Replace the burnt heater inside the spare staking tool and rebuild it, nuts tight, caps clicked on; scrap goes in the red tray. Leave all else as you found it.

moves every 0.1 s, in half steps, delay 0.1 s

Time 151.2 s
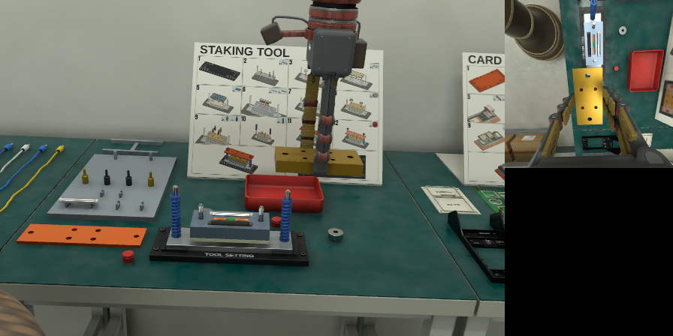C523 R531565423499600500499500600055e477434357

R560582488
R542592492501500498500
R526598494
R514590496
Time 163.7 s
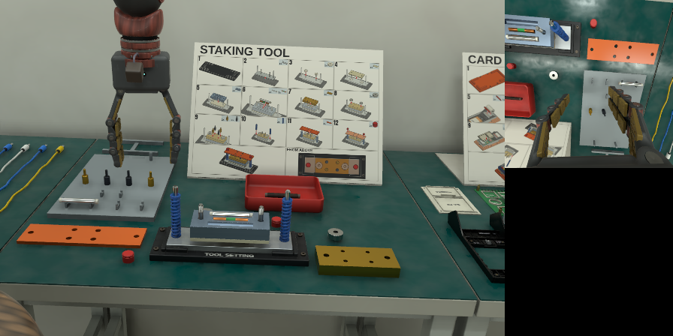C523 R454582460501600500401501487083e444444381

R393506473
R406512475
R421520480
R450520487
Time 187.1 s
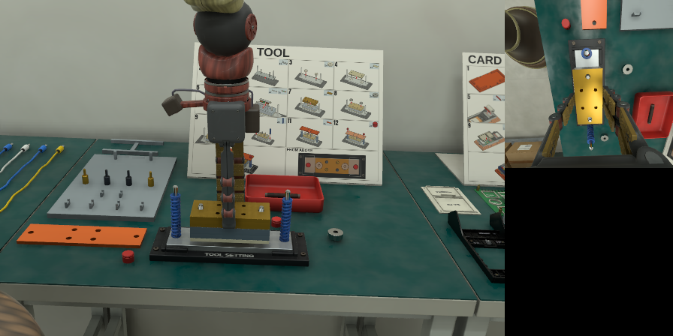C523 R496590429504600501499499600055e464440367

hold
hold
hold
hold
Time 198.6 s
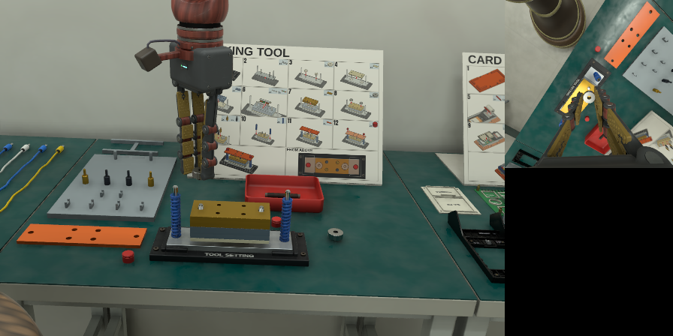C523 R485572428500600500436500577023e456429359

hold
R500514496
R500532496
R500546496
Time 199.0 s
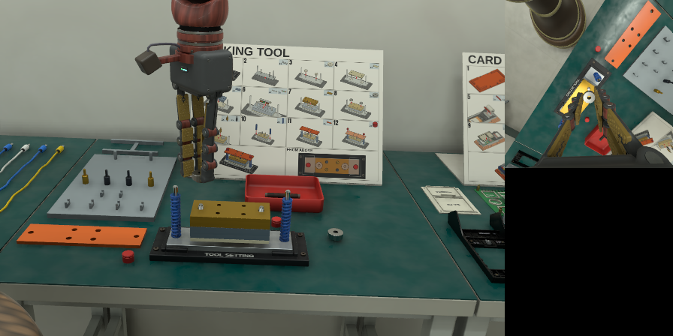C523 R485575428500600500436500577023e456430360

R500544500
R501534498
R499518497
R499506497
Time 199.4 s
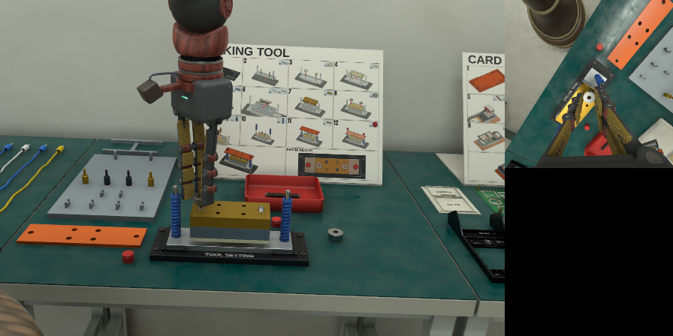C523 R485584428500600500436500577023e458435364

hold
hold
R501502498499544502500
R501502498501592503500
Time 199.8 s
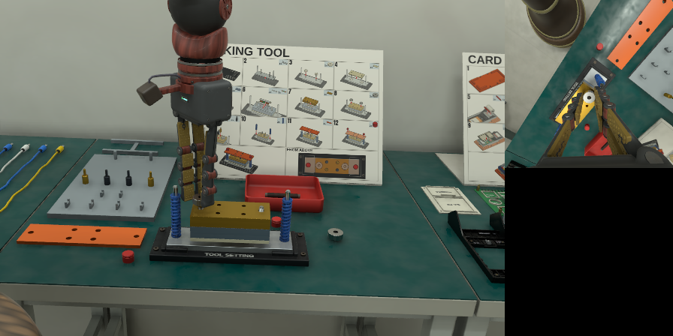C523 R485584428500600500439500579023e458435365

R499502497502612501500
R501502498500612500500
R501502498500612500500
R501502498502614501500
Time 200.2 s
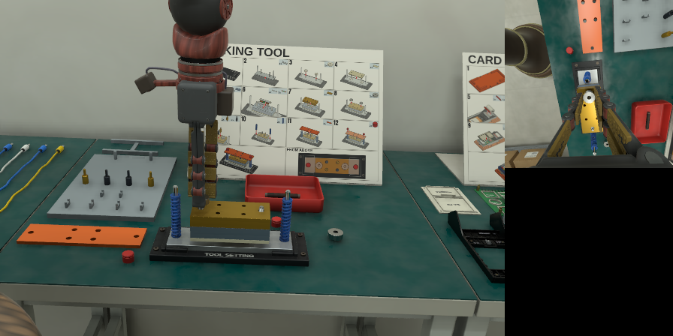C523 R485584429500600500514500599023e458435365

R501502498502614501500
R502502497500606500500
R502502497500566500500
R502502497501524498500
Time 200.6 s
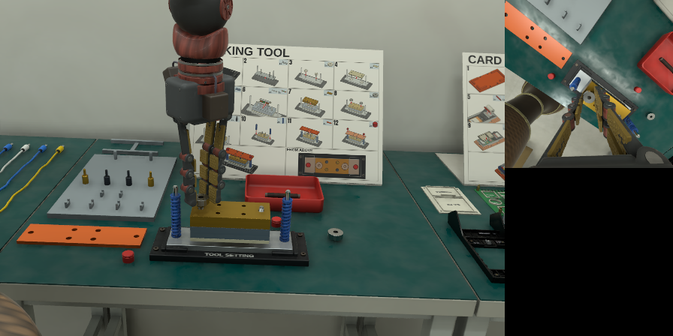C523 R485584429500600500579500561023e459435365

hold
R502500497500502500500
hold
hold
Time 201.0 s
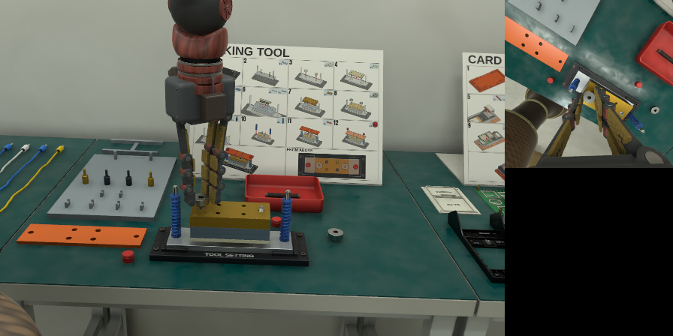C523 R485584429500600500582500557023e458435365

R502502497500500500510
R502502497500500500508
hold
hold
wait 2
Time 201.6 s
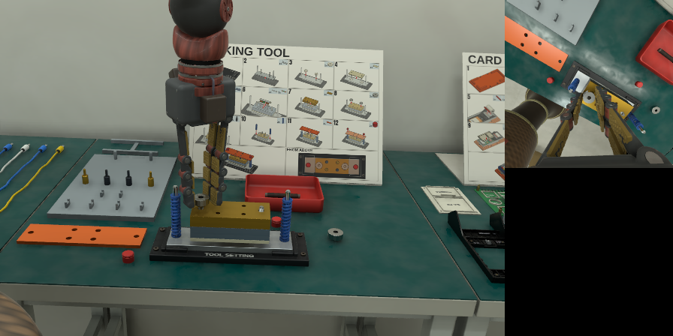C523 R485585429500600500582500557031e459436365

R499494497500494500500
R498494496501464498500
R499496497501430498500
R499498497500414500500
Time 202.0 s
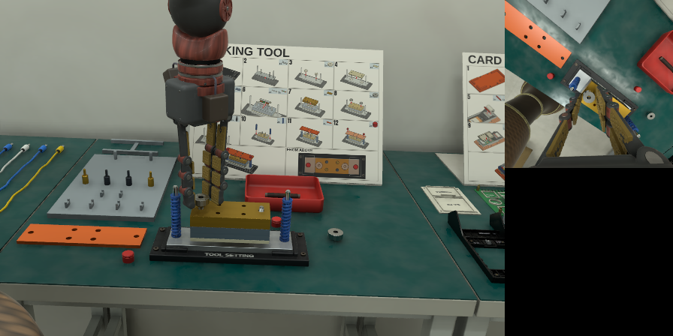C523 R485584428501600500571499571031e458435365

R501498498500412500500
R501496498500414500500
R497496498500420500500
R480494498500448500500
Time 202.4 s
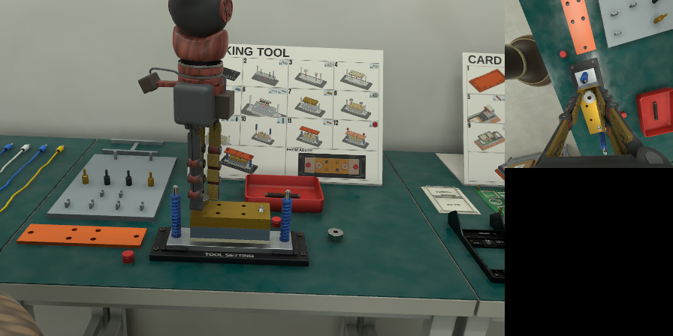C523 R485584428500600500514499599031e458435365

R465494496
R472494493
R494494490
R539496493500500500500
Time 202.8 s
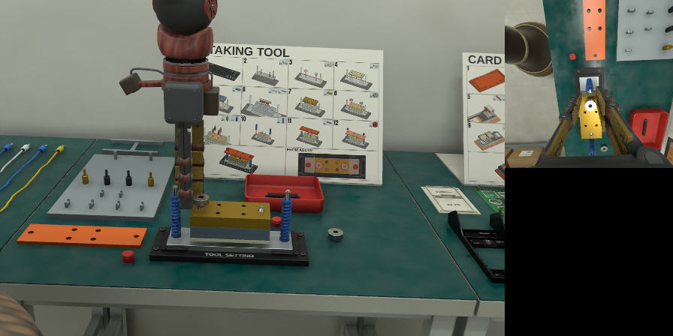C523 R480584428500600501498499600031e456434364

R570498495
R558498499
R519498504
R464498502
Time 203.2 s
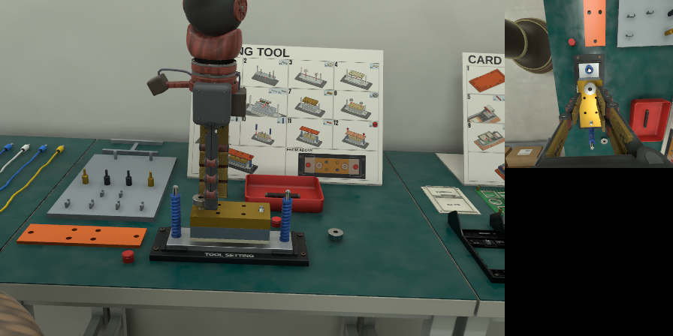C523 R490584428500600500498500600031e461435364

R428496500
R442496492
R485496489
R540498491
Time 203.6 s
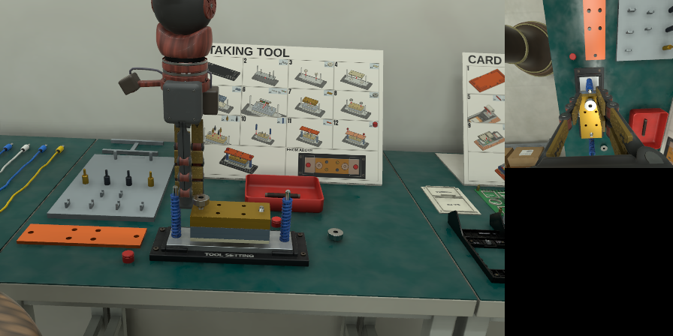C523 R479584428501600500498500600031e456434364

R574498497
R558500499
R519498504
R464498502
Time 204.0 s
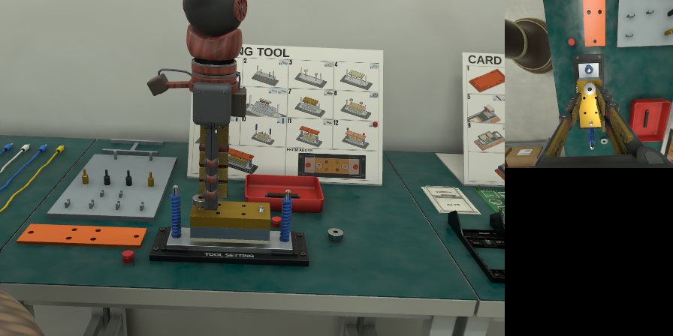C523 R490584428500600500498500600031e461435364

R431496499
R442496492
R484496491
R539498493
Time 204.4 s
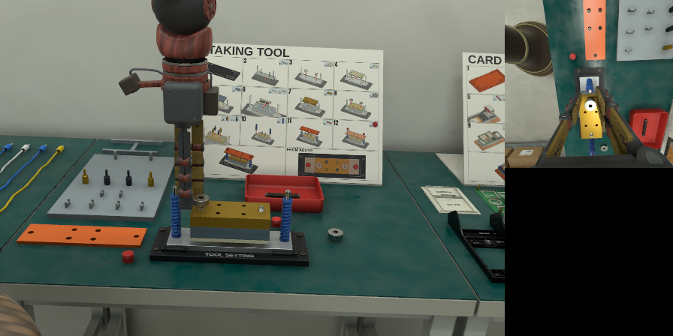C523 R479584428501600501498499600031e456434364

R573500494
R560498500
R519498504
R464498502
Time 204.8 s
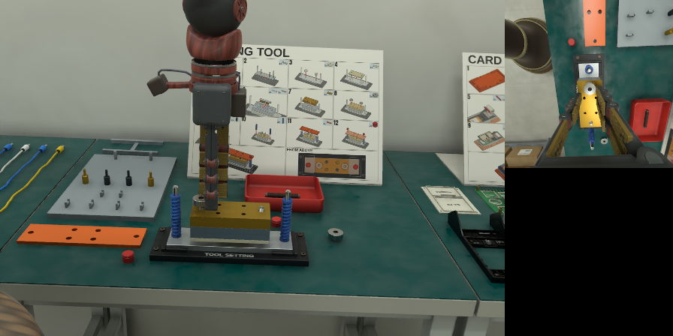C523 R490584428500600501498499600031e461435364

R429496498
R444496493
R485496489
R540498491
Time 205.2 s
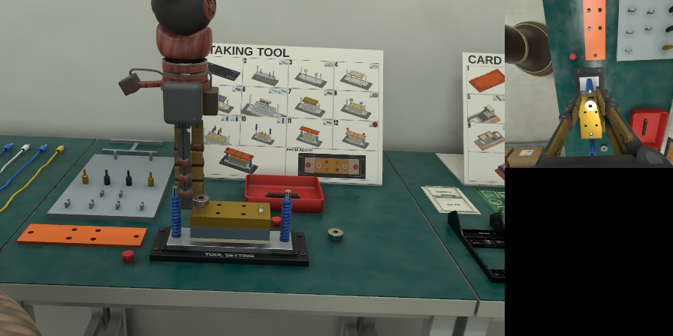C523 R480584428501600501498500600031e456434364

R573498494
R560498500
R519498504
R464498502
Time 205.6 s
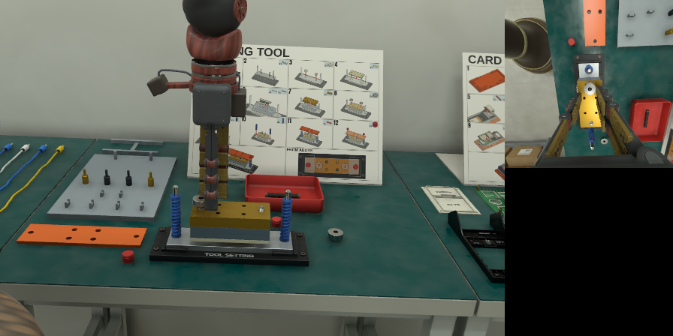C523 R490584428500600500498500600031e461436364

R430496501
R444496493
R485496489
R540498491
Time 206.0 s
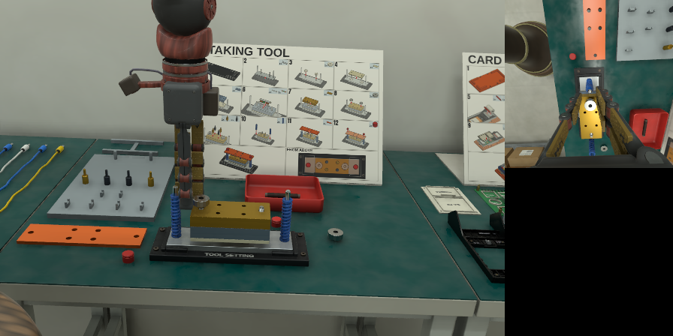C523 R480584428501600500498500600031e456434364

R572498496
R558498499
R526498503
hold
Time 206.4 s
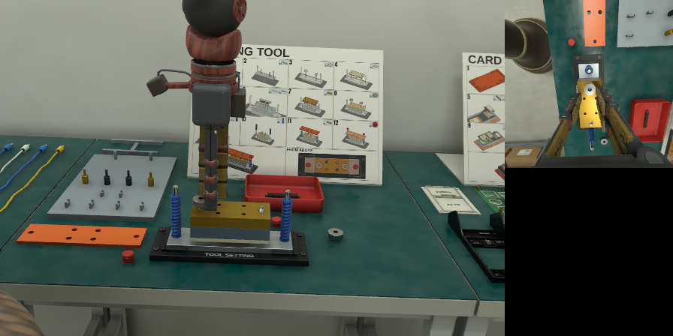C523 R490584428500600501498499600031e461435364

R499496502
hold
hold
R462498499
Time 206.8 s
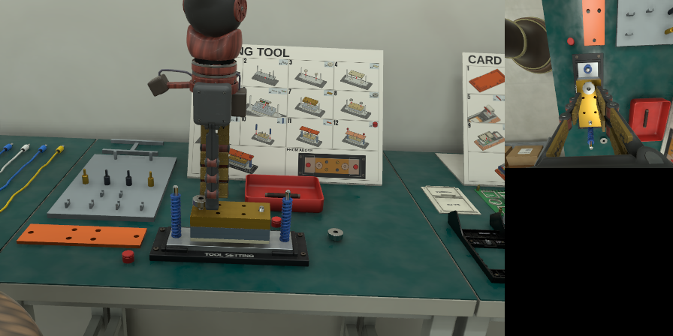C523 R490584429500600500498500600031e461436365

R429498498
R442498492
R484496488
R537496492
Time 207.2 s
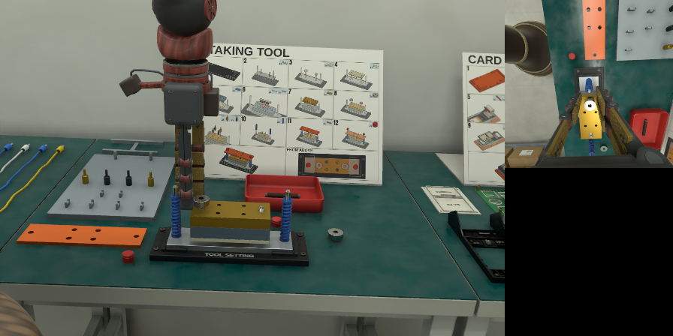C523 R480584428501600500498500600031e456435364

R572498496
R560498500
R518498506
R463496504
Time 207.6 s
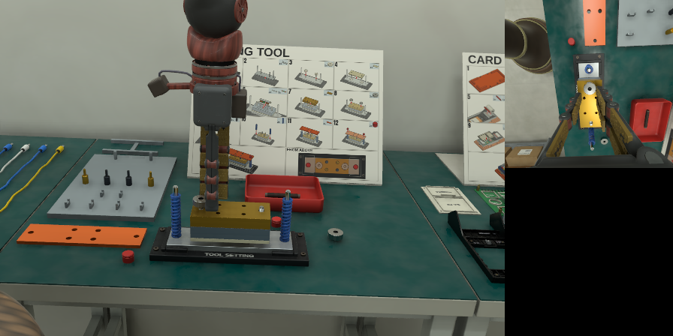C523 R490584428500600500498500600031e461436364

R428496500
R442496492
R484498488
R540498491
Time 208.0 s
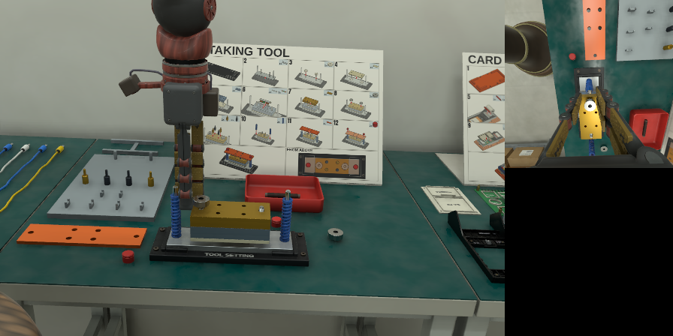C523 R479584428501600500498500600031e456435364

R574498497
R559498502
R518498506
R461496503
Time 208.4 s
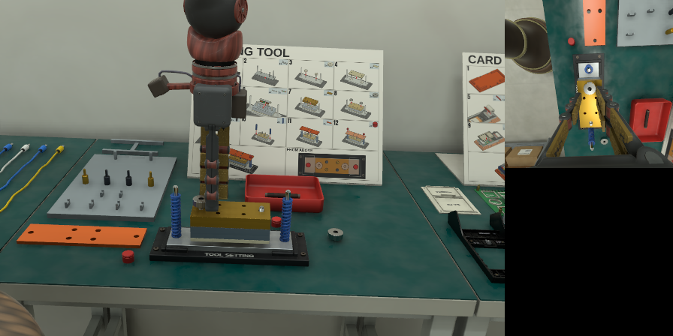C523 R490585428500600500498500600031e461436365

R429496498
R442496492
R485498489
R541498494
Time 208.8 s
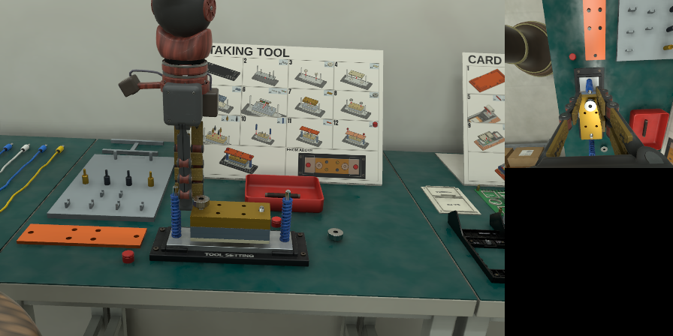C523 R479584428501600500498500600031e456435364

R574498497
R560498500
R516498505
R461496503
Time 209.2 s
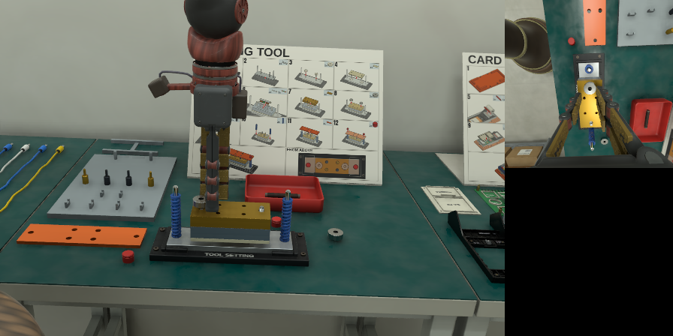C523 R490585428500600500498500600031e461436365

R428496500
R444496493
R485498489
R540496491
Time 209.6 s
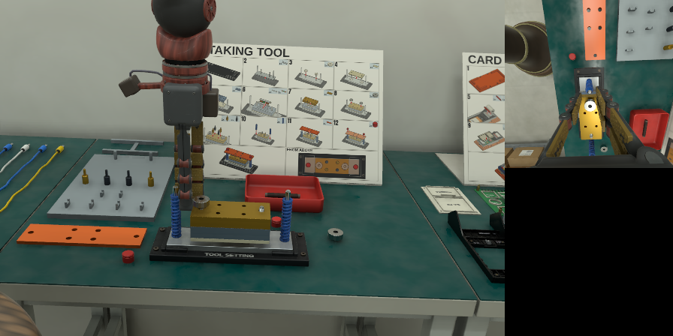C523 R479584428501600500498500600031e456435365

R572498496
R560498500
R518498506
R463498504
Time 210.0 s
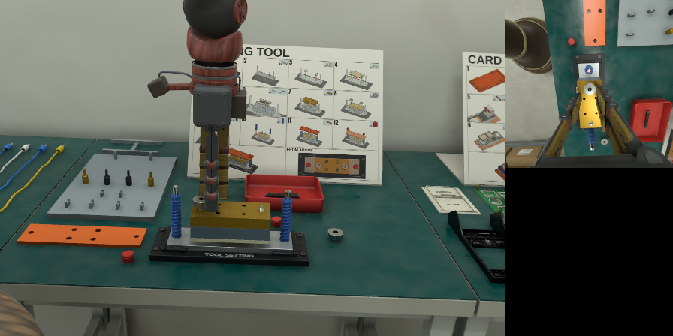C523 R490585428500600500498500600031e461436365

R428496500
R444496493
R485496489
R540498491
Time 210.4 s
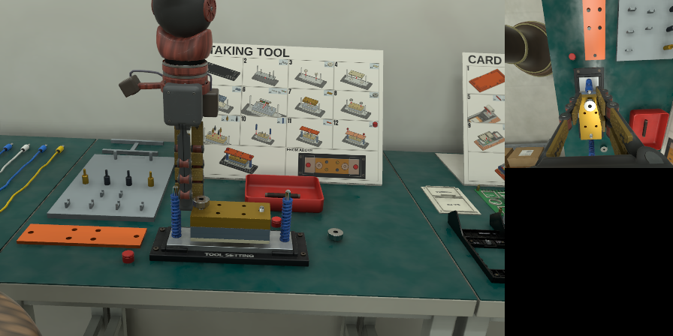C523 R479584428501600500498500600031e456435365

R572498496
R560498500
R519498504
R463498504
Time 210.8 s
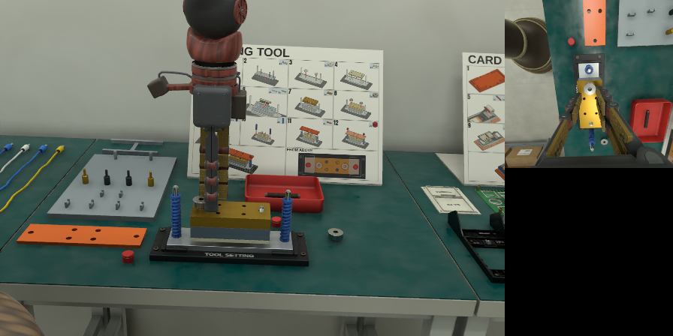C523 R490585428500600501498499600031e461436365

R428496500
R444496493
R485496489
R540498491
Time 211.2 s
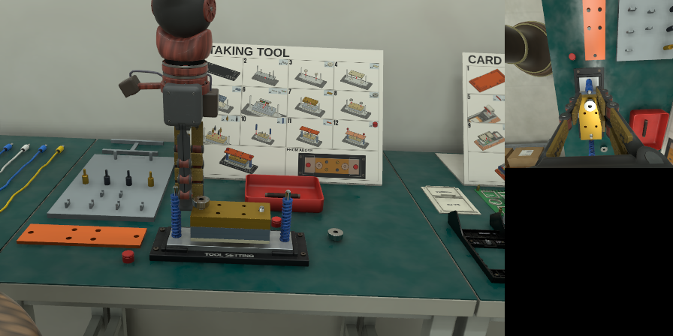C523 R479585428501600500498500600031e456435365

R574498497
R560498500
R525498505
hold
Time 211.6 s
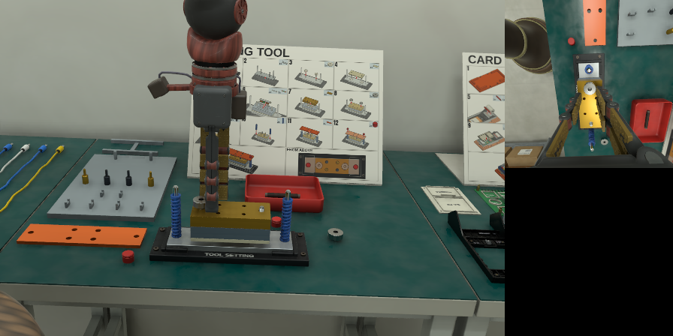C523 R490585428500600500498500600031e461436365

hold
hold
hold
R462498499
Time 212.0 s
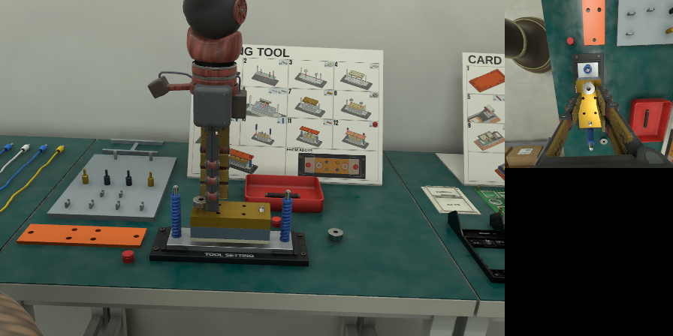C523 R490585429500600500498500600031e461436365

R430498497
R442496492
R484496488
R538496490
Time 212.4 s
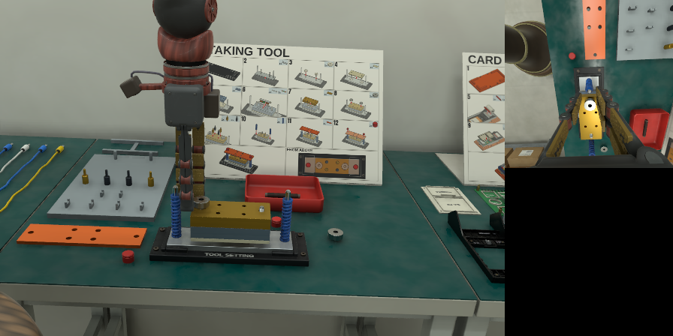C523 R480585428501600500498500600031e456435365

R572498496
R560498500
R519498504
R461498503
